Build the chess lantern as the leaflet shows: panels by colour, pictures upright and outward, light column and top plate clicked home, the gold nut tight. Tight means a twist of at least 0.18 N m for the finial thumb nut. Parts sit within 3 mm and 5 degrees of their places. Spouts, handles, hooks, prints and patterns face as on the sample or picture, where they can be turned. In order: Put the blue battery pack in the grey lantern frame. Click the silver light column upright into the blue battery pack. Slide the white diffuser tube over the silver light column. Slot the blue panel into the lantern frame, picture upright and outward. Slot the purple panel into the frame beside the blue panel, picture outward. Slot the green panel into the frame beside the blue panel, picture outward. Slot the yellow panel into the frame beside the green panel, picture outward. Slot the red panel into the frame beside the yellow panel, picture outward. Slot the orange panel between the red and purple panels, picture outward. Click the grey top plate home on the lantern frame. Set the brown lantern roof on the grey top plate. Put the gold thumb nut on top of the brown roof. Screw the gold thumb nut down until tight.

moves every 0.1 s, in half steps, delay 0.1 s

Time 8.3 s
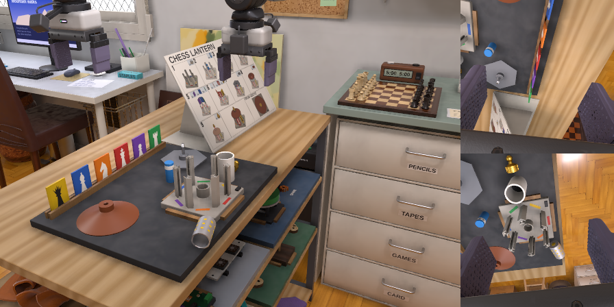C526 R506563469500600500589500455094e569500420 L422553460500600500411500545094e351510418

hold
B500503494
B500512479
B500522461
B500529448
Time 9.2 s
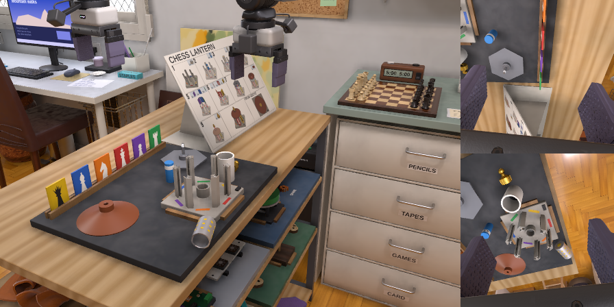C526 R512563469500600500580500440094e566500410 L427553475500600500420500560094e351510445

hold
hold
hold
hold
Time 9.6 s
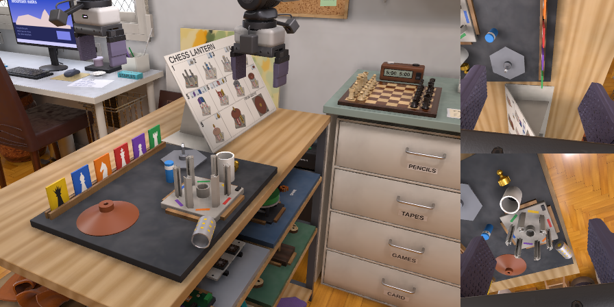C526 R512563468500600500579500439094e565500408 L428553475500600500421500561094e351510448

hold
R496504493500498500468 L504506499500504500460
R491510484 L508512500500508500460
R483522465500494500500 L516526497500514500460
R477532451500490500500 L524538497500522500500
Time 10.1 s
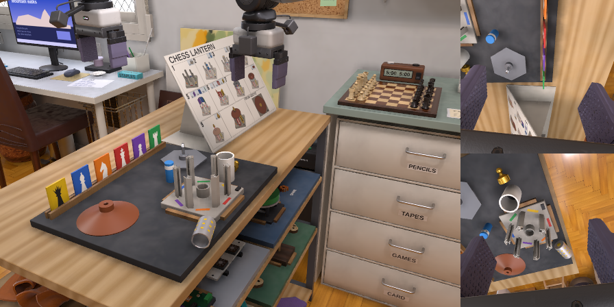C526 R511564467500600500580500440094e565501408 L428554475500600500422500563094e351511448

R468542434500488500500 L532550495500530500461
R461548426500486500500 L536556496500534500500
R460552420500486500500e498532478 L538560495500536500500
R459552418500486500500e496532478 L538562493500536500500
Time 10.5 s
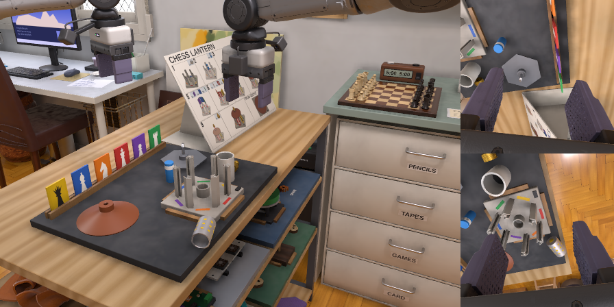C526 R505572454500600500584500446063e566507403 L435564474500600500436500577060e357516450

R459552418500486500500e493534477 L538562495500536500500
R457552419498484501500 L538562493499536498500
R459552418498484501500 L540562494499536498500
R460552420500484500500 L538562495500536500500
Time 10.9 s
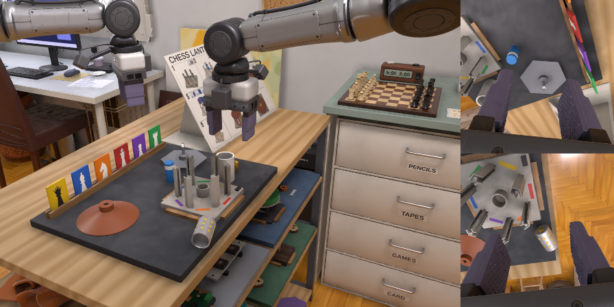C526 R496583437500600500590500456062e564514398 L443577473500600500459500591048e364523451

R460556420500486500500 L540562494502538499500
R460556422500486500500e477538478 L538560493502536499500
R462560428500486500500e475536478 L538560493500536500500
R466562435500488500500e472536477 L536558496500534500500
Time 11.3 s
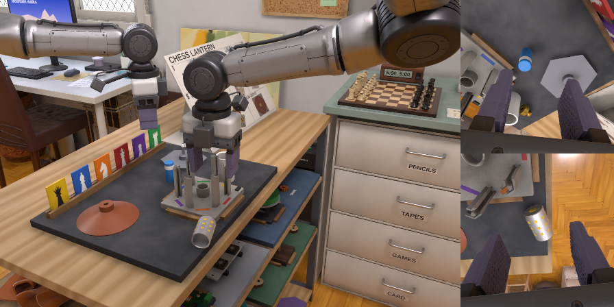C526 R488595421500600500594500466062e560523393 L451590472500600500484500599048e373529452

R473558445500490500500e474534476 L532550497499530498500
R479550456500492500500e477528480 L526542496499524498500
R486540473e483520484 L520530498500518500500
R491530484498498501500 L514520498500514500500
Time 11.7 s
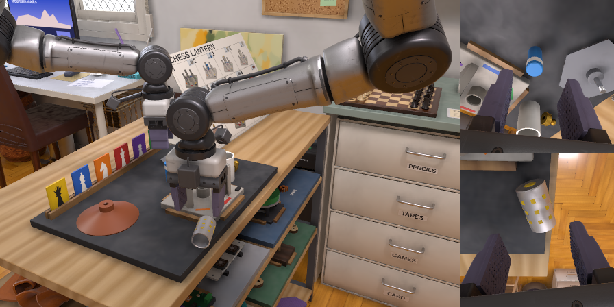C526 R482607409501600500596500473062e554530388 L457601471500600500506500600048e380534453

R496518493 L508512498
R499508498500498500500 L504506499500502500500
R500502500
hold
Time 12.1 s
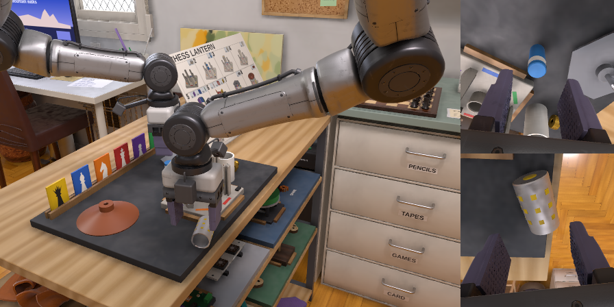C526 R480611407500600500597499474062e552532387 L460604470500600500513500599048e383535453

hold
L498506501500500500486
L498516501
L499528498
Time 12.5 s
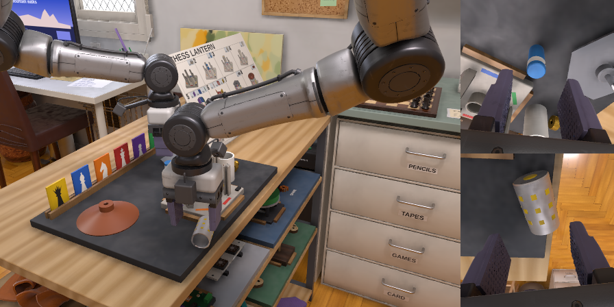C526 R480611407500600500597500475062e552532387 L459605471500600500513500599048e383535453

L499536498
L499542498
L500542500502502499500
L500534500
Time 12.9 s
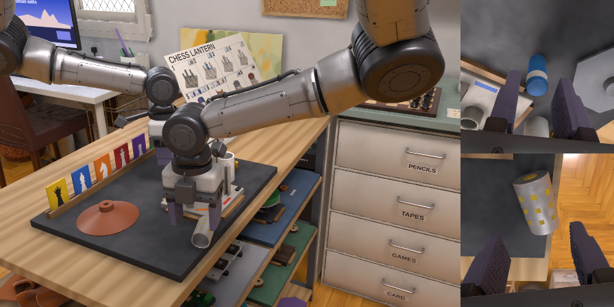C526 R480611407500600500597500475062e552532387 L459613470500600500513500599034e385537451

L500524500
L500514500
L500508500
hold
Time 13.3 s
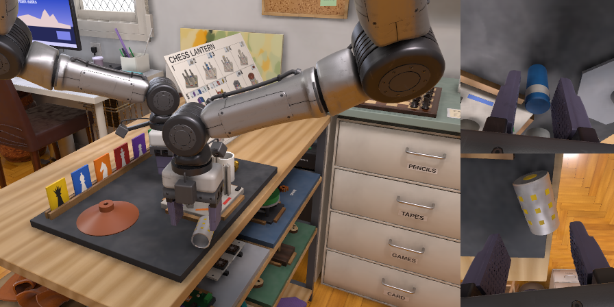C526 R480611407500600500597500475062e552532387 L459617470500600500514500599034e387538450

hold
L500500500500500500483
hold
hold
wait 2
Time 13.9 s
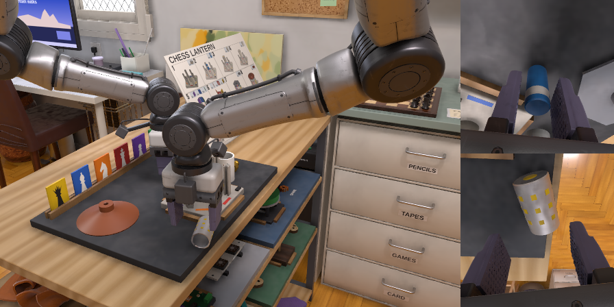C526 R480611407500600500597500475062e552532387 L459617470500600500514500599028e387538450

hold
hold
L500500500500500500494
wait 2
L500492500
L502480499
L505458494
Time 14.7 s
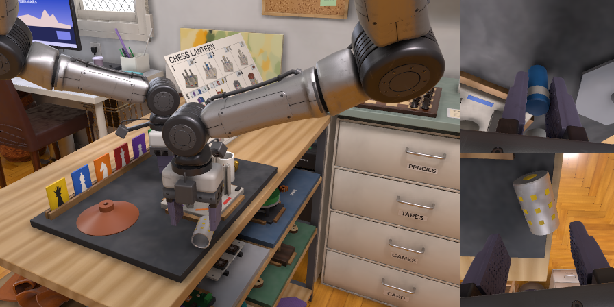C526 R480611407500600500597500475062e552532387 L459617470500600500514500599021e387538450

L511440488
L519424480
L526416474
L532414468
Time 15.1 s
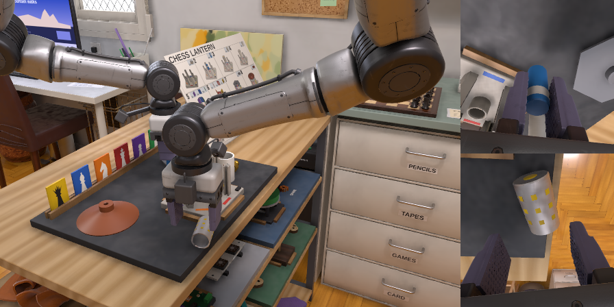C526 R480611407500600500597500475062e552532387 L461605468500600501514499599021e384536452

L537422462
L545442453
L549468448
L547504448
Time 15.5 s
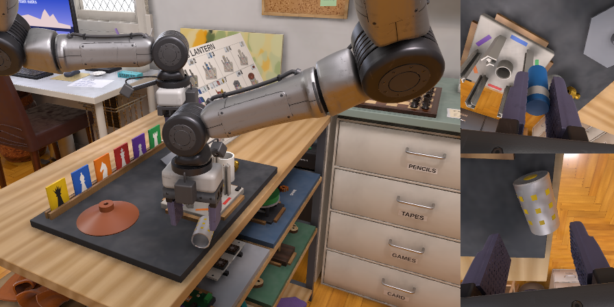C526 R480611407500600500597500475062e552532387 L470589459500600501514499599021e390539451

L542532452
L535550463
L525552472
L516542483
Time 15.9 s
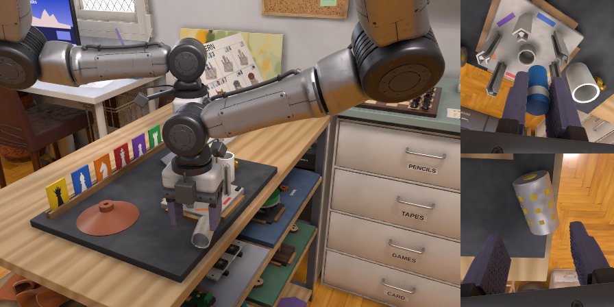C526 R480611407500600500597499475062e552532387 L478594450500600500514500599021e396543447

L511530488
L507518494
L503510497
hold
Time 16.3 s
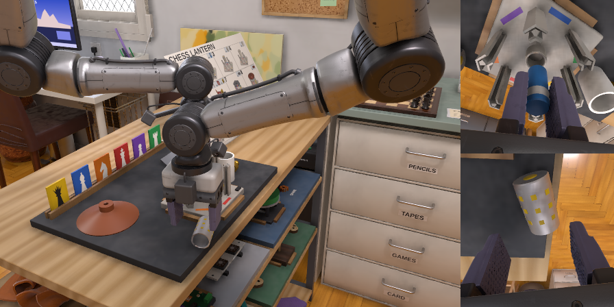C526 R480611407500600500597499475062e552532387 L480601447500600500514500599021e399545444

hold
hold
L500508500
L500520500498498501500
L502526499
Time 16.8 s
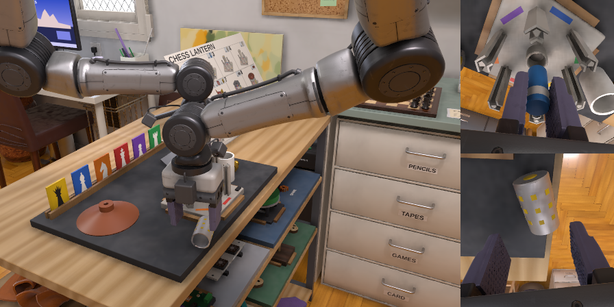C526 R480611407500600500597500475062e552532387 L480603447500600500514500599021e400545443

L502528499
L500528500
L500528500
L502526499
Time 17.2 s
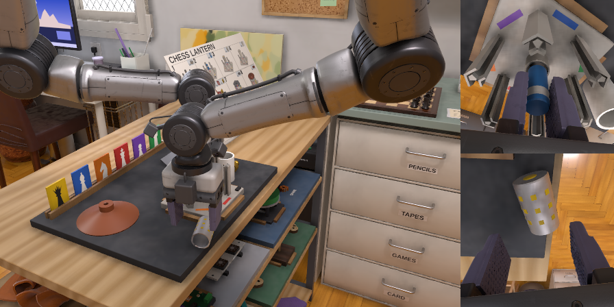C526 R480611407500600500597500475062e552532387 L481608447500600500513500599021e401546443

L502522499
L500516500
L500508500500500500511
L500504500
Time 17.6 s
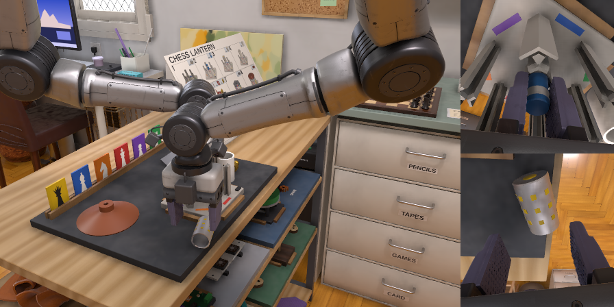C526 R480611407500600500597500475062e552532387 L481613447500600500513500599021e402546442

hold
hold
hold
hold
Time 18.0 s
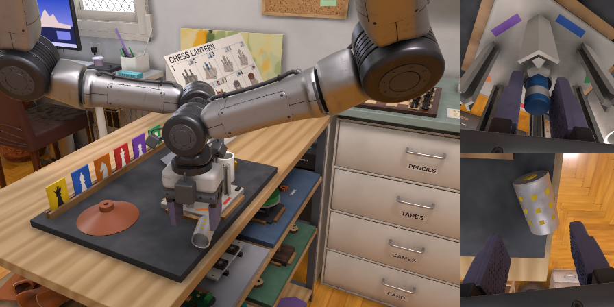C526 R480611407500600500597500475062e552532387 L481613447500600499513501599032e402546442

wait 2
R502500499500498500486 L500490500
R502498501501496502500 L500476500
R507502504501492502500 L501450502
R510508505500488500500 L501428502
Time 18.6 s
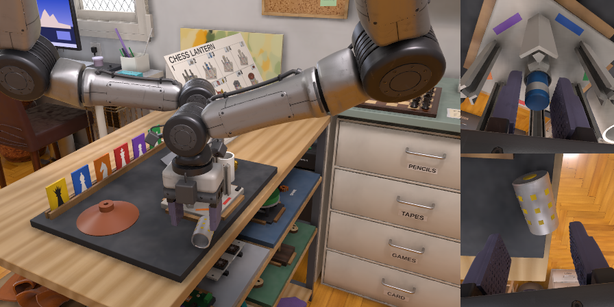C526 R481611407500600500597500476057e553531387 L481611447500600500513500599032e401546442

R509520503500490500500 L499412502500504500500
R504532501500492500500 L497410505500510500530
R502542499 L497420509500518500500
R501542502e480512497 L496432514500528500500
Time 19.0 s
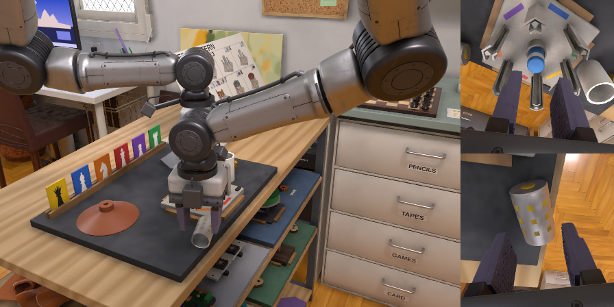C526 R482615407500600500599500483048e552532387 L481594448500600500516500599032e399544446

R500536500e485508498 L495446518501534502500
R500526500 L494456521500538500500
R500516500 L494460521498540501500
R500506500500500500460 L492462521498540501500
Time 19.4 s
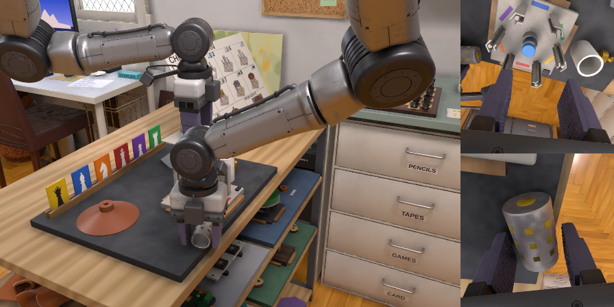C526 R482623408500600500599500483048e549534386 L480582451500600500538500592052e398540454

R500502500500500500460 L494462521500540500500
R502502499500500500460 L494462521500540500500
L494462521500540500500e497478532
R500500500500500500460 L494464521500538500500
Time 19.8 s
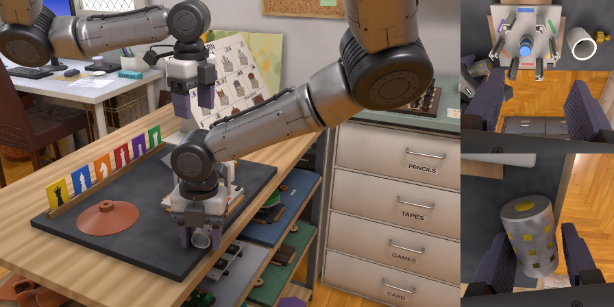C526 R483624408500600500599500483039e548534386 L478573456500600500566500575062e397533465

R500498500500500500464 L495468518500532500500
L494472516500528500500
R500500500 L497480511500522500500
L498486507500516500500
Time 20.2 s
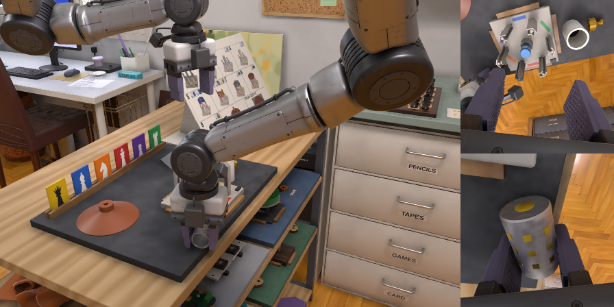C526 R483624408500600500599500483035e549534386 L477567459500600500580500560062e396530469

L499492502500508500500
L499496502500504500500
hold
hold
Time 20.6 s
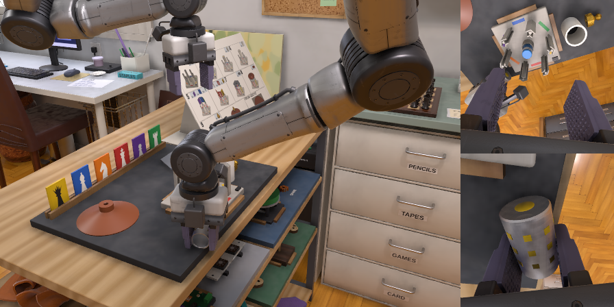C526 R482624408500600500599500483035e548534386 L477565460500600500585500553062e396528471

hold
R500490500 L507500496
R501478502 L519498488500504500500
R504462505506498498500 L540498473500508500500
R507452510512496499500 L557496460500510500500
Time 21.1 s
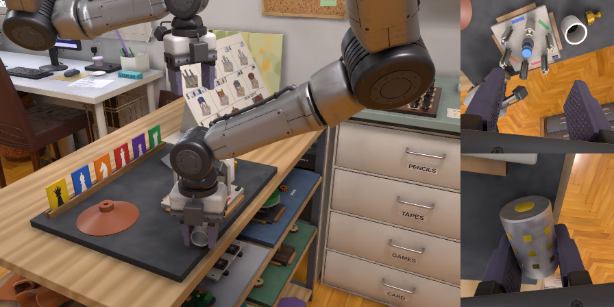C526 R482622408500600500599500484035e549534386 L478565459500600500585500552062e398529471

R511452517518494499500e528480509 L569496450500514500500
R514460525527492498500e525480507 L576496446502516499500e591512504
R515466531532490497500 L573498449502514499500e589498513
R517472530534488496500 L562496457500512500500e580488518
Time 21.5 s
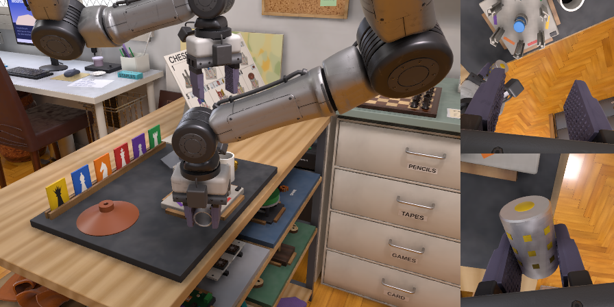C526 R484612411501599513599501488035e555530388 L492564450500600500590500544062e414533470

R515474531535488498500 L544498466500510500500e559492510
R514474531535488500500e524500476 L531498478500506500500
R515474531535488500500e524508462 L517498487
R515474531535488500500 L508500493500502500500
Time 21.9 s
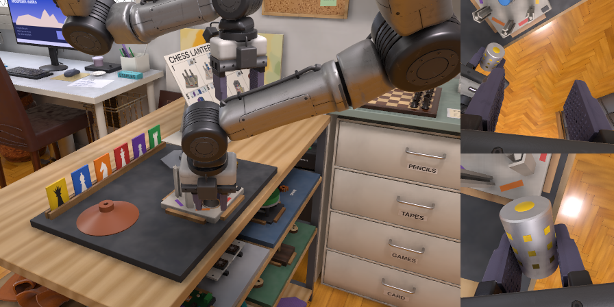C526 R488607418500593537600501497035e560528386 L502564442500600501593500537062e427532471

R515476531536488502500 L503500497
R514474531537488504500
R515474529537490504500
R515474531537490504500
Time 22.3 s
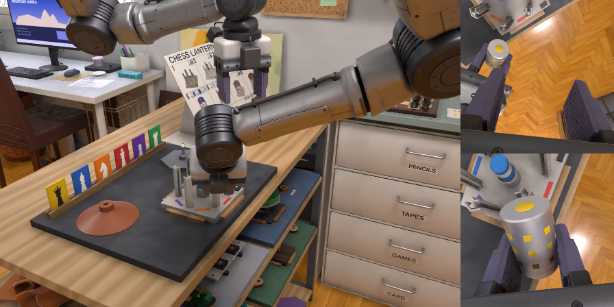C526 R491601424495580560600502506035e565528380 L503564441500600501593500537062e428532471

R515474531537488504500e519494486
R515474531535488504500
R515472529535488504500
R514474527535488506500
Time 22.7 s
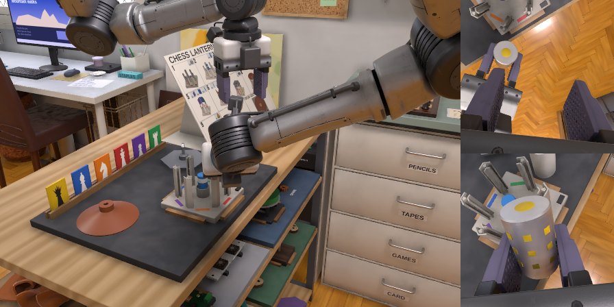C526 R494596431488562578599502514035e569527376 L503564441500600501593500537062e428532471

R514474527536488508500
R515472529536488508500e511498486
R512470528536488508500e508496493
R514472527534488509500
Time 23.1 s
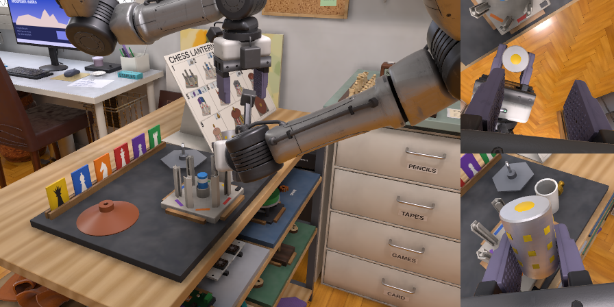C526 R497590436478540589597502523035e572527372 L503564441500600501593500537062e428532471

R514472525534490509500
R513474523532490509500
R510476520528490509500
R510480518525490507500
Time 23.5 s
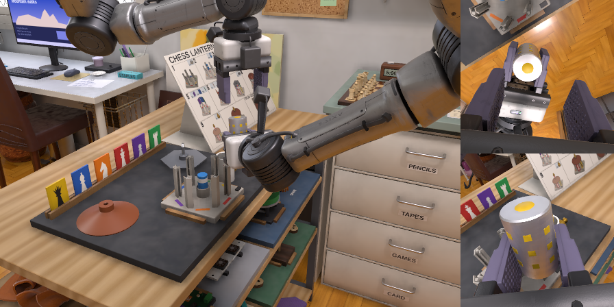C526 R500584442469516594595501531035e572526371 L503564441500600501593500537062e428532471

R508484512518494505500
R504490507512496505500
R501494504507498502500 L500500500
R501498504
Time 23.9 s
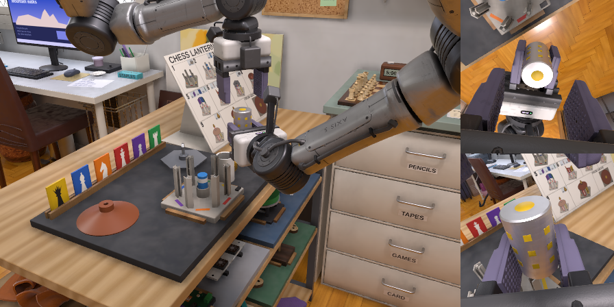C526 R502581444464502593593501536035e572526373 L503564441500600501593500537062e428532471

R501500502502500499500
hold
hold
L501510502500500500486
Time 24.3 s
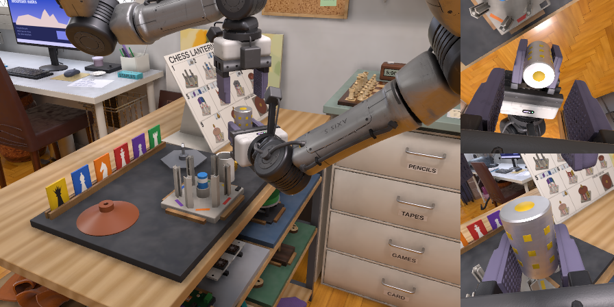C526 R502581445464500593593500536035e572526373 L503564441500600501593500537062e428532471

L502520501498500499500
L502534499
L500542500
L500542500
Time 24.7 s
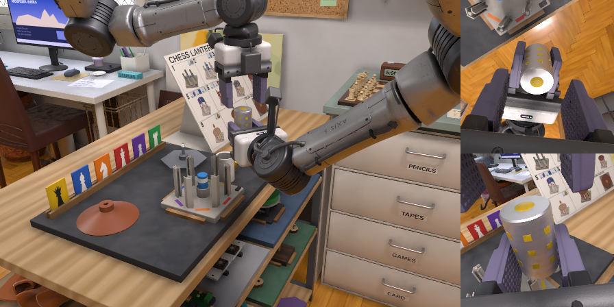C526 R502581445464500593593500536035e572526373 L503567442500600500593500537051e427533470

L501532502
L502520499
L502510499
hold
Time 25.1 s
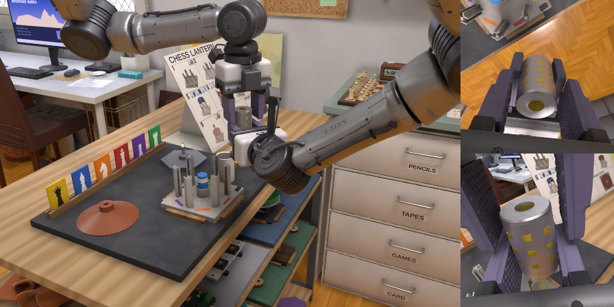C526 R502581445464500593593500536035e572526373 L503575442500600500593500537048e426534469

hold
L498500501500500500460
L500500500500500500460
L500500500500500500460
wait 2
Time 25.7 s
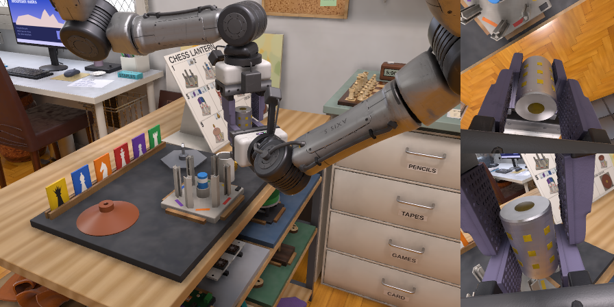C526 R502581445464500593593500536035e572526373 L503575442500600500593500537048e426534469

hold
hold
L500500500500500500460
L500500500500500500464
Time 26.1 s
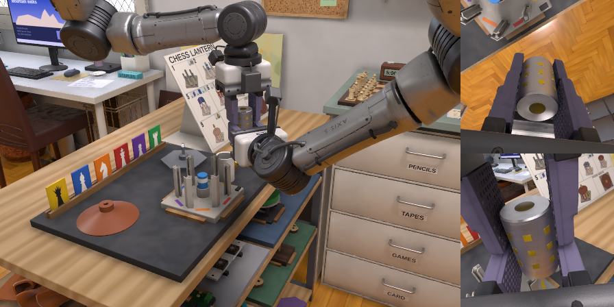C526 R502581445464500593593500536035e572526373 L503575442500600500593500537036e426534469

hold
R500498500500500500513
hold
hold
R500500500
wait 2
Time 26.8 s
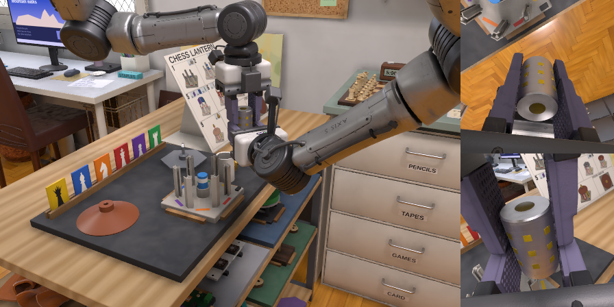C526 R502581445464500593593500536041e572526373 L503575442500600500593500537035e426534469

hold
R503500491
R509500481
R516500462e518502463
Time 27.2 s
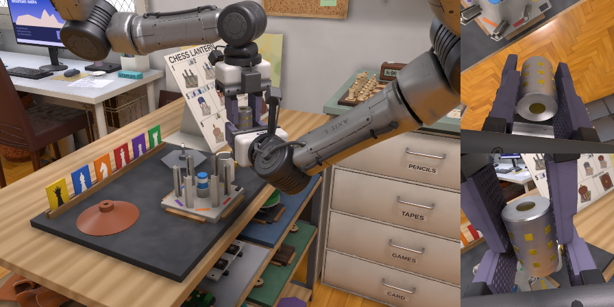C526 R502581444464500593593500536048e572526373 L503575442500600500593500537035e426534469

R523500449498500501496e524502447 L500500500
R525500445491502498500e530492445 L494506500
R527498450484506494500e532484453 L484514503
R527500463475510493500e532480461 L469530509
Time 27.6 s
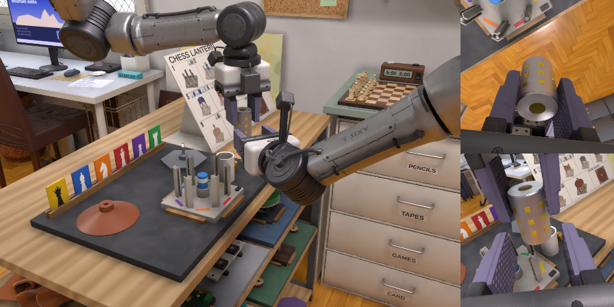C526 R507581432466506594594501534044e579524361 L502576442500600500593500537035e425534469

R525500472470510490500 L453542512
R522498481468510491500 L439554514
R521498486468512491500 L436558515
R518500484466512491500 L439556514
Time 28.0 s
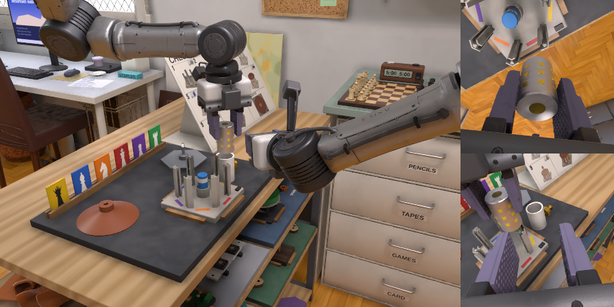C526 R512580428473527593596501528044e583521356 L492585444500600500593500537035e416534469

R520500484466510491500 L448546513
R520498484466510491500e520470517 L461536509
R520498484466512491500e519468523 L473524506
R520498484467512493500e516470526 L486514502
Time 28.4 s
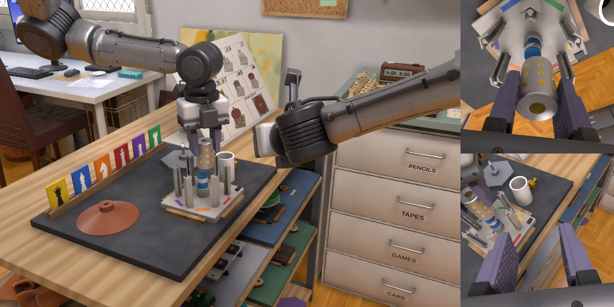C526 R516580424482550585598501520044e588516356 L482594447500600500593500537035e406533468

R520500484467510495500e513472523 L492506502
R516500485471510494500e511482509
R513498488475508495500e505492496
R509500489480506497500 L500500500
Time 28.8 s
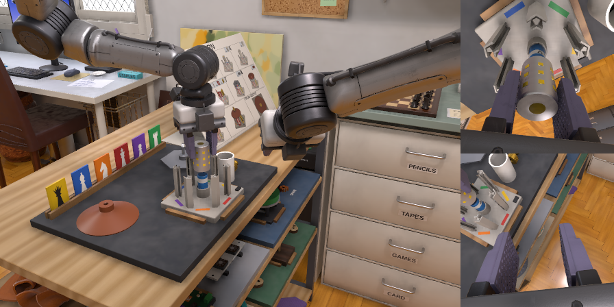C526 R519580421491568573599500512044e591510360 L481596447500600500593500537035e404533468

R508500493487504500500
R506500498493502498500
R502500499498502499500
hold
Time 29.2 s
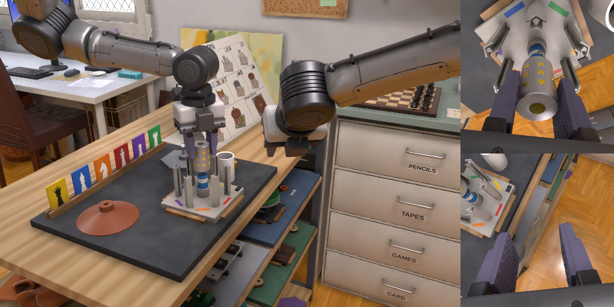C526 R521580420493574567600500510044e591509360 L481596447500600500593500537035e404533468

hold
L500510500
L500520500
L499534498
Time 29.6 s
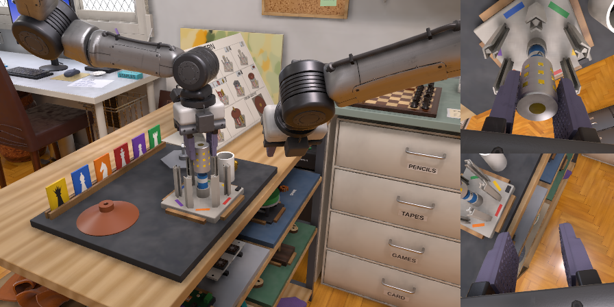C526 R521580420494574567600500509044e591509360 L481597447500600500593500537035e404533468

L500540500
L500540500
L500534500
L499530498
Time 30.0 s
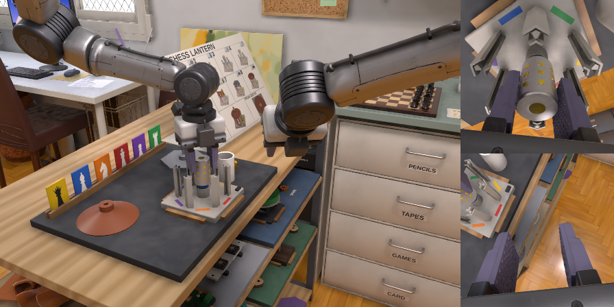C526 R521580420494574567600500509044e591509360 L481605447500600500593500537035e405535466

L499528498
L500526500
L500524500
L498524501
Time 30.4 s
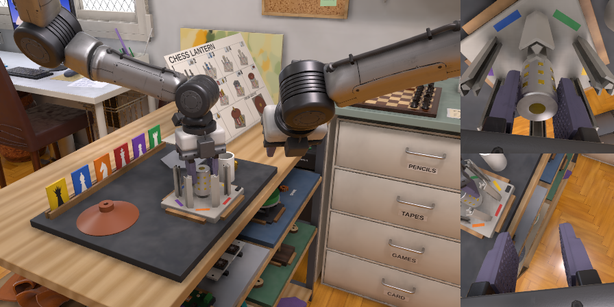C526 R521580420494574567600500509044e591509360 L481611447500600500593500537035e406536464

L498522499
L498524499
L498528499
L497528497
